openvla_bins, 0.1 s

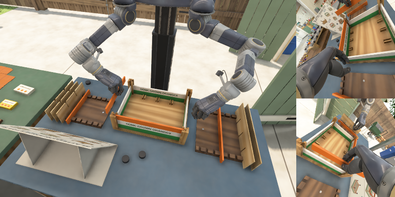R -158 -32 804, 4 70 71, 97 15 -20, 3, tips 15 38 124, 24 56 125, 6 56 125, -10 42 56, -22 42 51. L 243 78 765, -4 68 73, 98 -14 18, 15, tips 15 -32 125, 24 -61 125, 6 -61 125, -10 -40 66, -21 -39 59. Base. Camera 749, 1 -68 -73

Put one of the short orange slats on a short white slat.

147 130 127 128 128 128 0 128 128 128 128 128 128 128 128 128 128 128 128 128 128 128 141 127 129 128 137 138 38 128 128 128 128 128 128 128 128 128 128 128 128 128 128 128 128 128 128
